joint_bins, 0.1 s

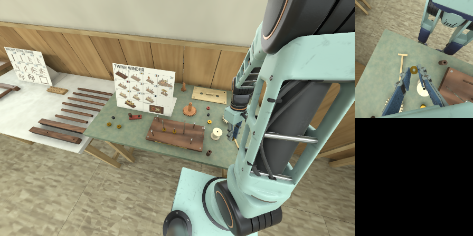R joints -30 21 -30 129 -4 47 -39, 330 -47 133, -23 -23 -95, -67 74 -2, 23. Torso joints 385. Base. Camera -11 155 691, 55 16 -82, 27 -96 0

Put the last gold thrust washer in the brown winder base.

119 124 132 124 129 138 139 0 128 128 128 128
